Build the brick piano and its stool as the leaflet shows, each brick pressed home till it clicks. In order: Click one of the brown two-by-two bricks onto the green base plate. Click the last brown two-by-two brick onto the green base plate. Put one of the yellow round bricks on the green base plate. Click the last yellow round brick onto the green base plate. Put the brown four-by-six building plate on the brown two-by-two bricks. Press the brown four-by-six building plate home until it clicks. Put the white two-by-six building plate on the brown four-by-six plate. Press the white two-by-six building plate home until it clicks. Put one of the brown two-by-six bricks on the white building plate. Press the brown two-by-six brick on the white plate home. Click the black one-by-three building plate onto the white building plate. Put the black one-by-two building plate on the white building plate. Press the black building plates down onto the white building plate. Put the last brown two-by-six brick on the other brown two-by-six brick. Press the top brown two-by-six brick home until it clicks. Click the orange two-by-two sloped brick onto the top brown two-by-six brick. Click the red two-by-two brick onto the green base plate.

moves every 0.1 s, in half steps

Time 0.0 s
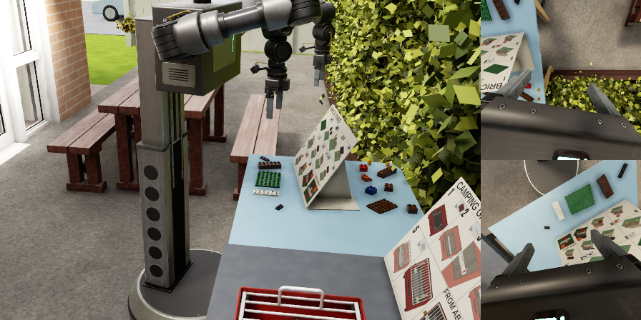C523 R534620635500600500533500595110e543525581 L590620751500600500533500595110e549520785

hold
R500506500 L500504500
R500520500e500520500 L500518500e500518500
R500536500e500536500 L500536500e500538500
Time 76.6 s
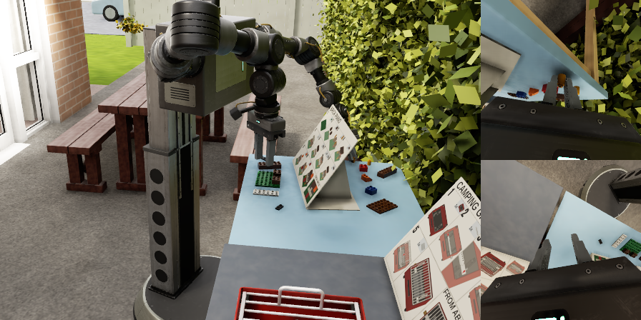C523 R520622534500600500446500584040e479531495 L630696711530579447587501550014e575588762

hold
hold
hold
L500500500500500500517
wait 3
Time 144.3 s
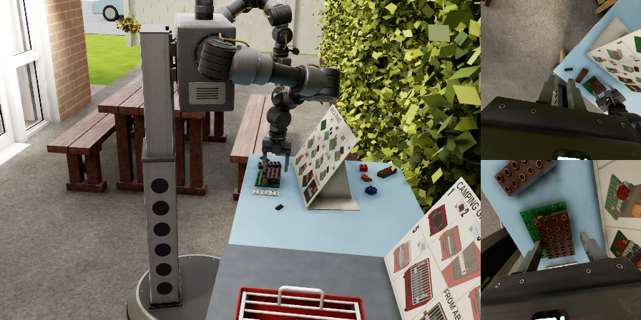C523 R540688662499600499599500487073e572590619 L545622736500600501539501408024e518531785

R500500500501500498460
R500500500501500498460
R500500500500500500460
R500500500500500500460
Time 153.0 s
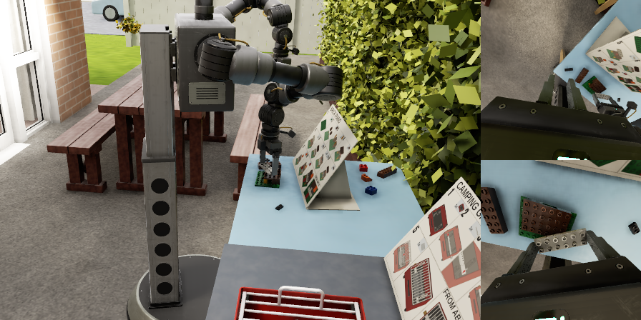C523 R533682653500600500535500406095e574588616 L545622736500600501539501408024e518531785

R504494526500542500500
R502494525502542501500
R501494522500540500500
R503496519500540500500
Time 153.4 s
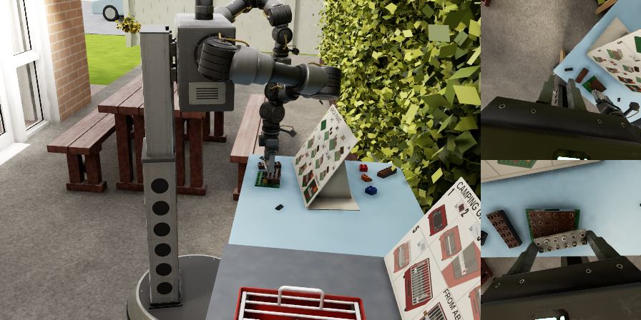C523 R533681658500600500507500400095e573588618 L545622736500600501539501408024e518531785

R502500516500540500500
R502510516500532500500
R502520521500520500500
R503530517500510500500
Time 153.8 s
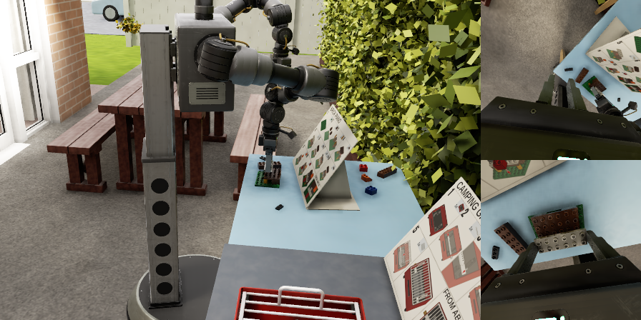C523 R534684662499600500488500401095e571591620 L545622736500600501539501408024e518531785

R502536510
R499528502
hold
hold
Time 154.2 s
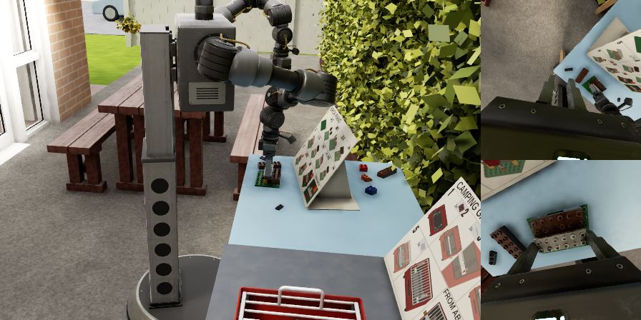C523 R534688663499600500487500401095e570594620 L545622736500600501539501408024e518531785

hold
hold
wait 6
R500502500
R501504498
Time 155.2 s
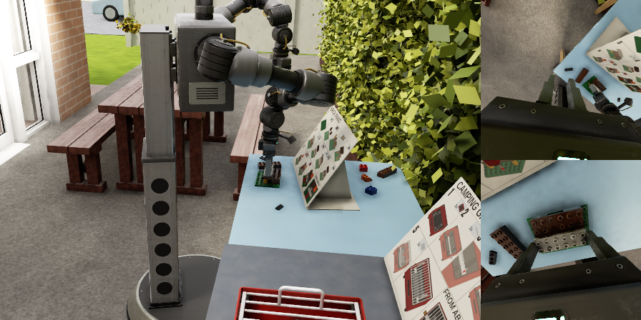C523 R534688663499600500487500401095e570594620 L545622736500600501539501408024e518531785

R501506498
hold
R500504500
R500504500
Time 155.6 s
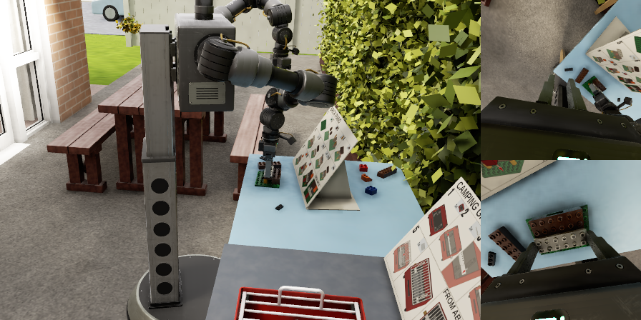C523 R534689662499600500487500401095e570595620 L545622736500600501539501408024e518531785

R500508500
R500508500
R500510500
R500512500
R500512500500500500500
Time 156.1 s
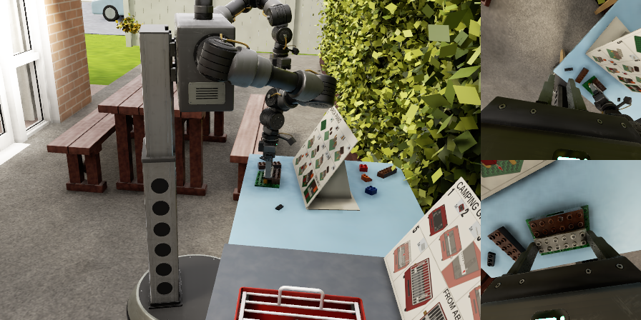C523 R534690662500600500487500401095e570596620 L545622736500600501539501408024e518531785

hold
R500510500
R500508500
R500506500
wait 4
R500506500500500500510
hold
hold
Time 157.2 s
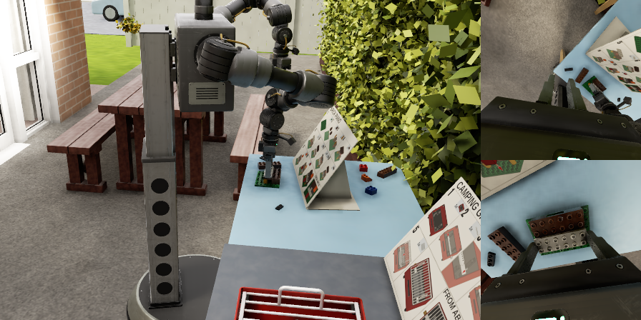C523 R534690662500600500487500401097e570596620 L545622736500600501539501408024e518531785

hold
hold
hold
R498490499
R500474500
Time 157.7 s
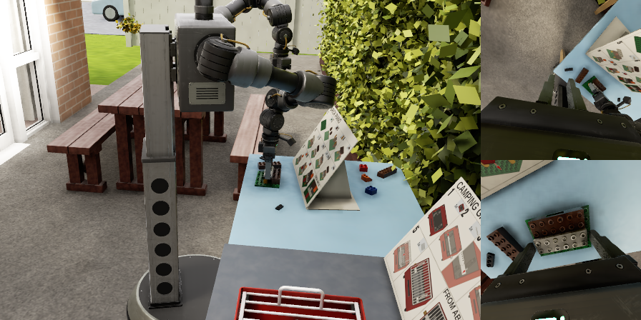C523 R534690662500600500487500401105e570596620 L545622736500600501539501408024e518531785

R500470500
R500480500
hold
hold
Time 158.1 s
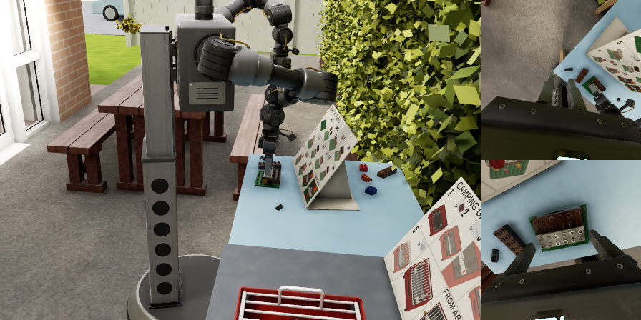C523 R534686662500600500487500401105e570593620 L545622736500600501539501408024e518531785

R500500500500500500465
hold
hold
hold
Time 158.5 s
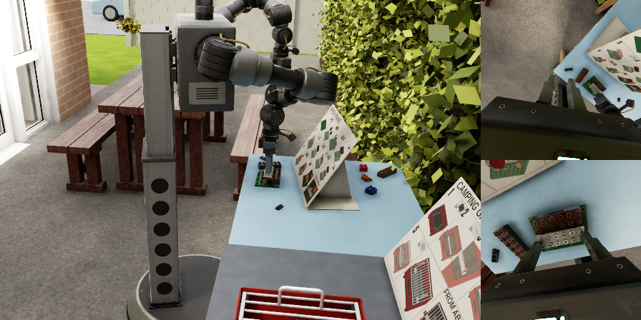C523 R534686663500600500487500401074e570593620 L545622736500600501539501408024e518531785

hold
hold
R500502500
R498506499
R499510497
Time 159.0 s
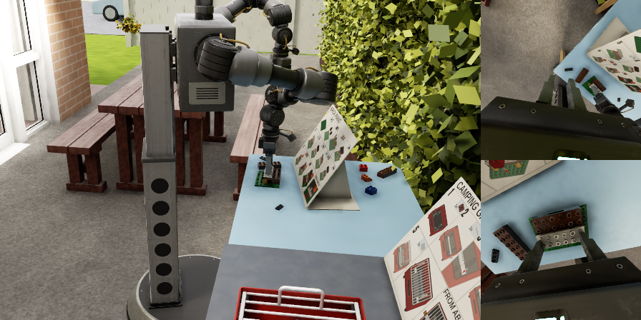C523 R534686663500600500487500401070e570593620 L545622736500600501539501408024e518531785

R501514498
R500516500
R500518500
R500524500
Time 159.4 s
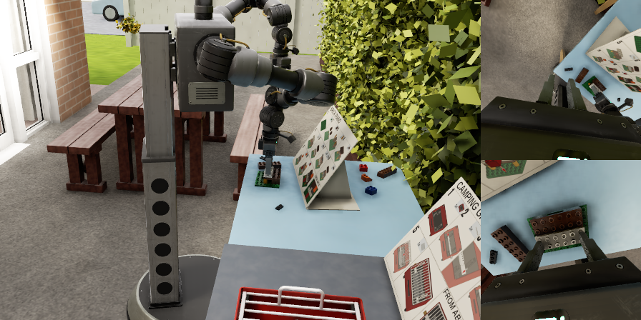C523 R534687662500600500487500401070e570594620 L545622736500600501539501408024e518531785

R500530500
R500534500
R500530500
R500528500
R500520500
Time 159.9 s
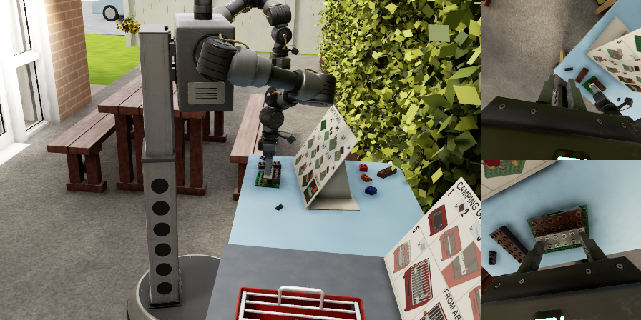C523 R534688662500600500487500401070e570595620 L545622736500600501539501408024e518531785

R500512500e500502500
R500506500
R500502500
hold
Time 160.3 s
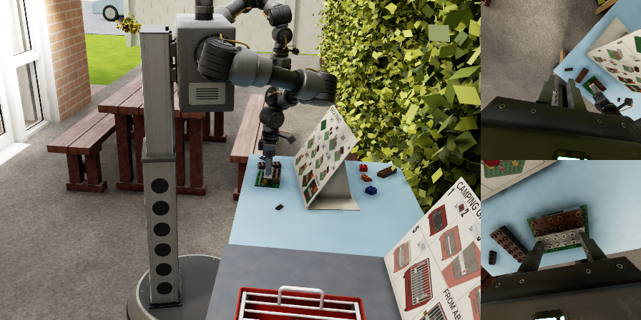C523 R534688662500600500487500401070e570594621 L545622736500600501539501408024e518531785

hold
R502472495 L498522484500502500503
R507444485e519446493 L495548467500506500507
R519426463e531422475 L491572452500508500500
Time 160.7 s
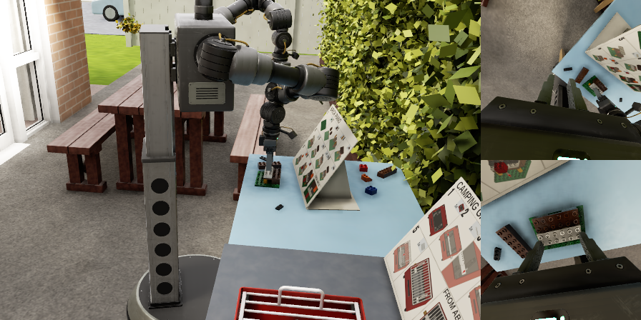C523 R535681661500600500487500401070e572590620 L544628732500600501537501407032e522533783

R529428436e537402457 L489584442500510500509
R537428418e537408433 L488590438500510500500
R540428411e535414413 L489590436500510500505
R541430409 L488590440500510500500
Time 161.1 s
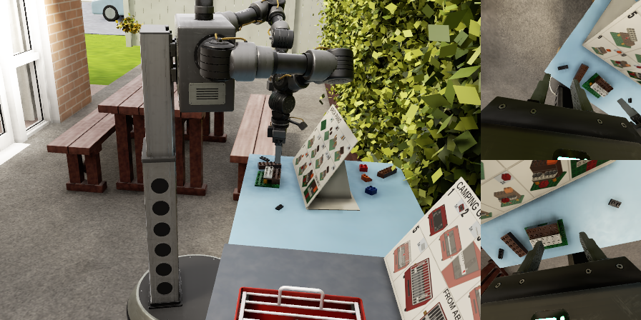C523 R542667645500600501487501401070e579572608 L542646720499600501530501405040e537545773

R541430409 L486590439498510499504e564576436
R541430409 L488590440498510499500
R541432409 L488590440498510499504
R541430409 L488592440501510498500
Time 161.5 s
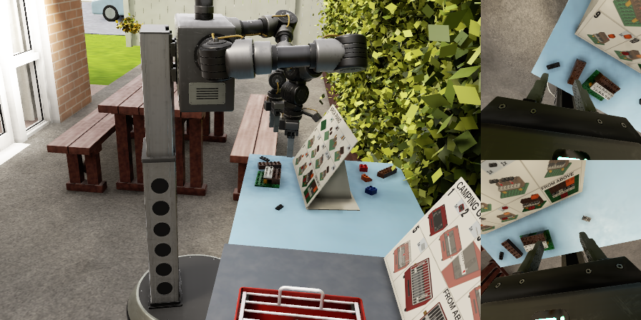C523 R551653627500600501487501401070e581558585 L540664708499600501524501403048e548561761

R540430411 L488588440501510498504
R540430411 L488586440500510500500
R541432409e458436374 L489584442498510499500e518578436
R540432411 L490568454e509562445
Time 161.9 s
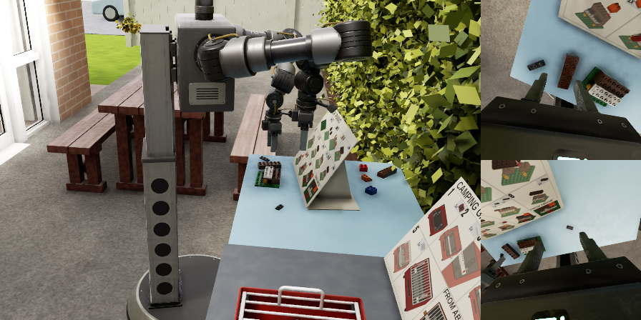C523 R559639609500600501487501401070e576545559 L538681696499600501517501401052e554578747

R540430411 L493550466499506497500
R539432412 L496526480
R536438420e434460407
R530450434e443456437
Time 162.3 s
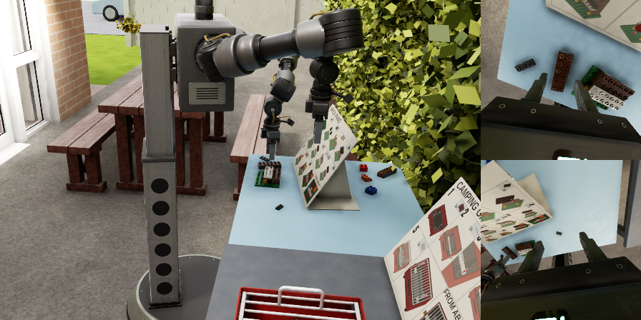C523 R566626592500600501487501401070e563536537 L537686693500600501515501401052e555584742

R520464454e458466461
R511480476
hold
hold
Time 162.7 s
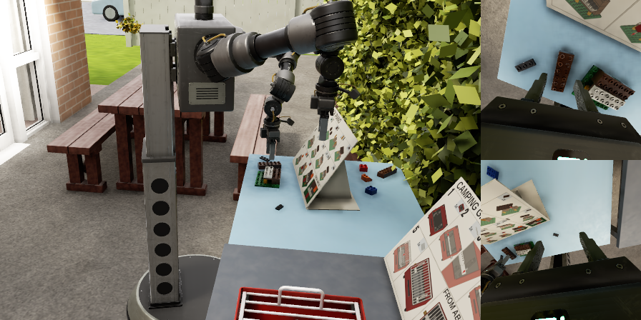C523 R568622588500600501487500401070e558532531 L537686693500600501515500401052e555584742

hold
R500500500
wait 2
L498516499
L496532498
